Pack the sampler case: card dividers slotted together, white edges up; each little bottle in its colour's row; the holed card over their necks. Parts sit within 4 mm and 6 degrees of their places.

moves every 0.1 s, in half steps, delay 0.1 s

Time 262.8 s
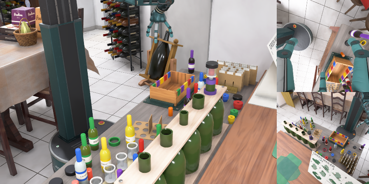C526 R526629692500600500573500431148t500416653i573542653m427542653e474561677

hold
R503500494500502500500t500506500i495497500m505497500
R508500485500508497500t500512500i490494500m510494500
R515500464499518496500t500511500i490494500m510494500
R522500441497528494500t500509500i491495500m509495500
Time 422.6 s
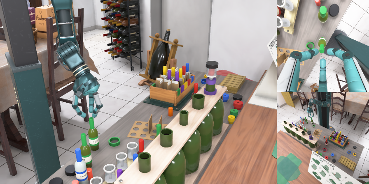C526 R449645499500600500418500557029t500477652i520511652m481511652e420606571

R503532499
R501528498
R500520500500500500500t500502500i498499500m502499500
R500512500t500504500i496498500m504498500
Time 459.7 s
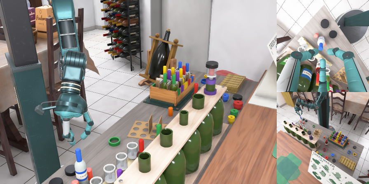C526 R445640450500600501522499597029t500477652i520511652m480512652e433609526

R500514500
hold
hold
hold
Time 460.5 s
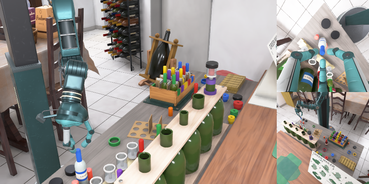C526 R446648450500600500525500597029t500477652i520511652m480512652e432610527

R501528498
R500520500t500503500i498499500m502499500
R500512500t500505500i497498500m504498500
R499506502t500505500
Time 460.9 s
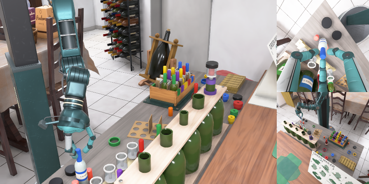C526 R446652449500600500525500597027t500479653i519511652m481511652e432610528

Rt500505500i496498500m504498500
R500502500t500505500i496498500m504498500
Rt500505500m504498500
R500504500t500505500i496498500m504498500
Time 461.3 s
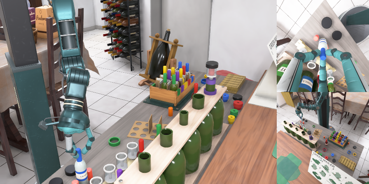C526 R446653449500600500525500597016t500485653i515509652m485509652e432610528

Rt500501499i499499499m501499499
Rt500509495i488493494m511493494
Rt500518490i478488486m521488486
Rt500523486i473484480m527484480
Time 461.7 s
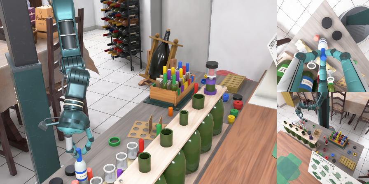C526 R446653449500600500525500597013t500487652i513508652m487508652e432610528

R500498500
R500486500t500521487
R500470500500498500500
R502448501500494500500
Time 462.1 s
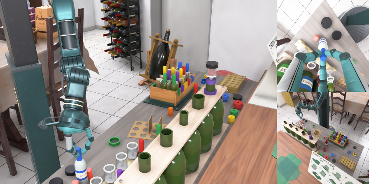C526 R446652450500600500525500597011t500488652i513507651m487507651e432610528

R503436506500490500500
R511440522500486500500
R520456543500484500500
R534470568502482501500
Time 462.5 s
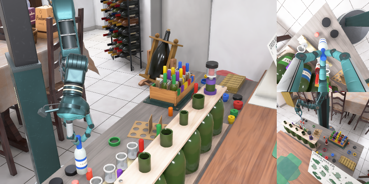C526 R447640452500600500517500599011t500488652i513507651m487507651e433609527

R545476585502480501500
R552478598502476501500
R552476603500476500500
R552476603501476498500
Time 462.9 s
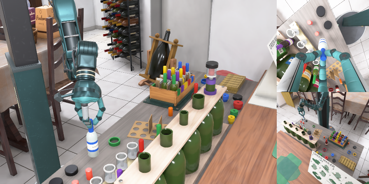C526 R456636470499600500502500600011t500488652i513507651m487507651e434614536

R552476603503476499500
R553478604502474501500
R553478604502474501500
R554478602503476499500
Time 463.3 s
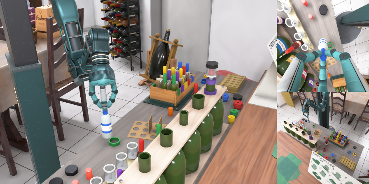C526 R467631491499600499485501599011t500488652i513507651m487507651e436617547

R554476602503476499500
R553476601501476498500
R553476601501476498500
R553478604497474496500
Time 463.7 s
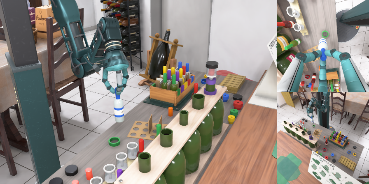C526 R479626514500600499466501594011t500488652i513507651m487507651e438619556

R552478605492472494500
R552478605491472491500
R553476604492472489500
R552476603492472489500
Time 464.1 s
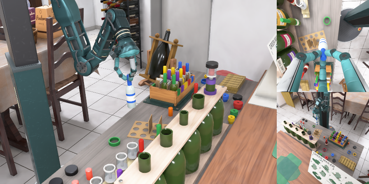C526 R490621535506600493448509585011t500488652i513507651m487507651e440619564

R552476603494472490500
R553476601496472491500
R554476602498474492500
R552476603499474493500
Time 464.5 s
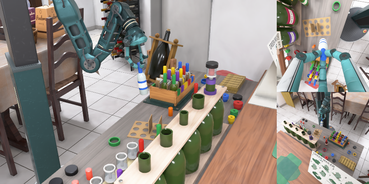C526 R499617553513599491435515575011t500488652i513507651m487507651e443618569

R552476603500474496500
R553476601501474498500
R553476601501474498500
R553476601502474501500
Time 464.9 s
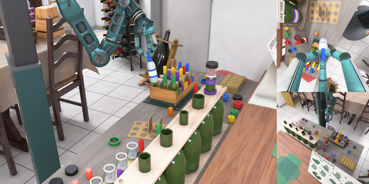C526 R512612577517598493422518560011t500488652i513507651m487507651e454614580

R553476601503476504500
R553476601505478507500
R553476601504478509500
R553476601505478512500
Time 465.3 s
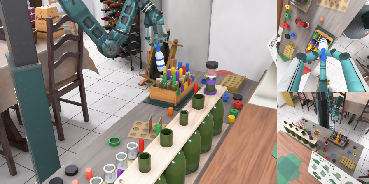C526 R522608598513599497412512546011t500488652i513507651m487507651e465606591

R554476602503480515500
R554476602502482517500
R553476601501480514500
R552476598502480508500
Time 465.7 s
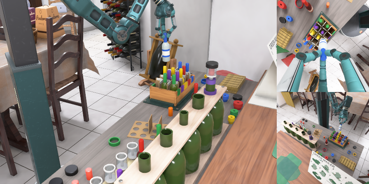C526 R532604617502600499407502535011t500488652i513507651m487507651e473596599

R548480592501480503500
R540498574503482499500
R528518554503484499500
R517548532501484498500
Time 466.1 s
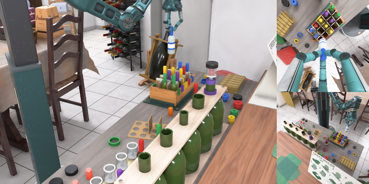C526 R541602634499600500402499522011t500488652i513507651m487507651e480584608

R510570515501482498500
R504578502501484498500
R501566498501486498500
R500546500t500520488i473486480m527485480
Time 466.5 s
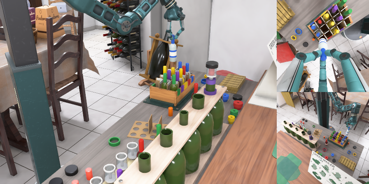C526 R542615637499600500401499511011t500488652i513507651m487507651e477588607

R500528500i473486480m527485480
R498512499i473486480m527485480
Ri473486480m527485480
Ri473486480m527485480
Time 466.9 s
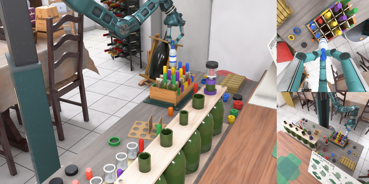C526 R542621637500600500400500508011t500488652i513507651m487507651e475591606

R501498498i473486480m527485480
R500500500i473486480m527485480
R497506501i473486480m527486480
R496514503i473486480m527486480
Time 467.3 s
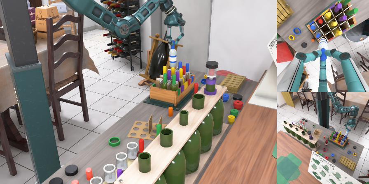C526 R542622637500600500400500508011t500488652i513507651m487507651e475591605

R497520501i473486480m527486480
R498524499i473486480m527486480
R501536498i473486480m527486480
R501550498i473486480m527486480
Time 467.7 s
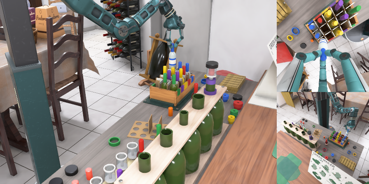C526 R542626637500600500400500508011t500488652i513507651m487507651e474592605

R501568498i473486480m527486480
R498578499i473486480m527486480
R498576499i473486480m527486480
R498566499t500516491i479489486m521489486
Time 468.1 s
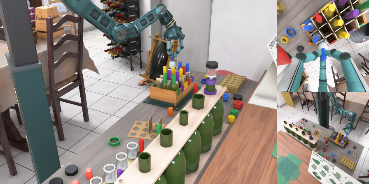C526 R542640637499600500400499509011t500488652i513507651m487507651e471596603

R498548499t500505497i492496496m508496496
R500528500t500499500i501500500m499500500
R500510500t500499500
Rt500499500i501501500m499501500
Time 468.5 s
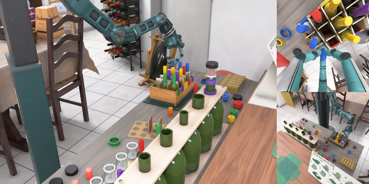C526 R542649637500600500400500509015t500486652i514508652m486508652e470597602

R498500499t500499500
hold
R500498500t500499499i501501499m499501499
R500484500t500498499i502501499m498501499
R500466500
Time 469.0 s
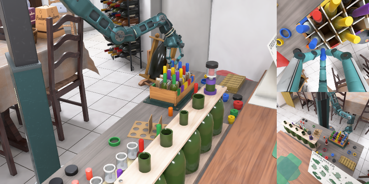C526 R542649637500600500400500509018t500484652i515509651m485509651e470598602

R500448496t500495501i504502501m496502501
R503440486500504500500t500495501
R511446467500506500500
R517458448500508500500
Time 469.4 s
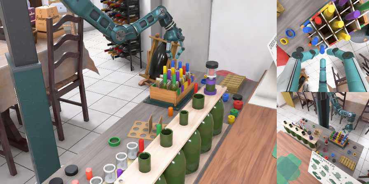C526 R543637634500600500401500511027t500478652i519511652m481511652e471597602

R524478422499508502500t500499500
R530494402499510502500t500499500
R532502390500510500500
R533504388500510500500
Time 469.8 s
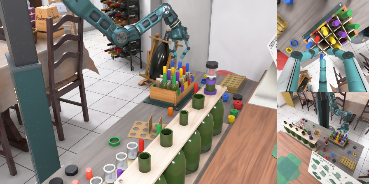C526 R548635616500600500401500517028t500477652i519511652m481511652e474598593

R533504388500510500500i501501500
R534502389500510500500
R533502388500510500500
R532502390500512500500
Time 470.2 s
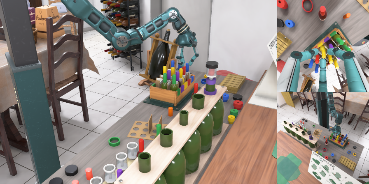C526 R554635596500600500403499523029t500477652i520512652m481511652e476599585

R533504393498512499500
R531506401498510499500
R524518422500508500500
R516528445500506500500
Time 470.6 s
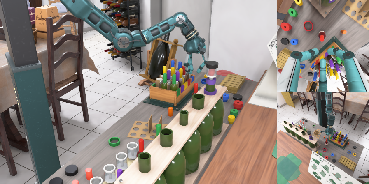C526 R561637574499600500405499531029t500477652i520512652m481511652e480597575

R509536471
R502534488498504499500
R499522497
hold
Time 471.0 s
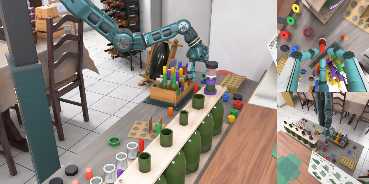C526 R562643569499600500406499534029t500477652i520512652m481511652e481596572

hold
hold
R501510503
R503522504
R503528504
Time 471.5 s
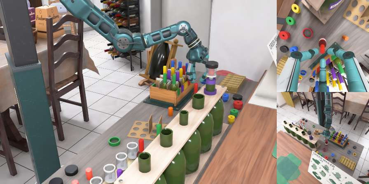C526 R562645569499600500406500534029t500477652i520512652m481511652e481597572

R502528501
R500522500
R500516500t500503500i498499500m502499500
R500508500t500505500i496498500m503498500
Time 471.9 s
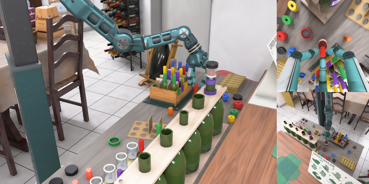C526 R563650569499600500406499534029t500477652i520512652m481511652e481597572

Rt500505500
R499504502t500505500i496498500m504498500
Rt500505500i496498500m504498500
R500502500t500505500i496498500
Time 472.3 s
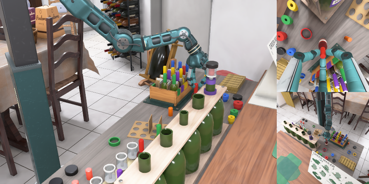C526 R563651569500600500406500534019t500483652i516509652m484509652e480597572

R500502500t500505500i496498500m504498500
Rt500499500i501500500m501499500
Rt500509495i489494494m510494494
Rt500517490i479488486m520488486
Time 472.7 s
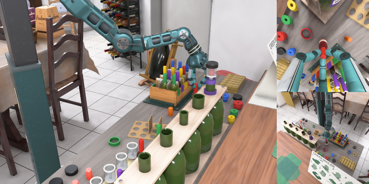C526 R563651569500600500406500534015t500485653i515509653m486508653e480597572

Rt500524486i472484480m527484480
R500498500m526485481
R500486500t500522487
R500470500
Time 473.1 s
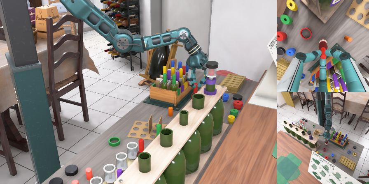C526 R562651569499600500406499534011t500487652i513508651m488507651e480597572

R501446498501498498500
R501426498
R501406498500498500500
R500394500
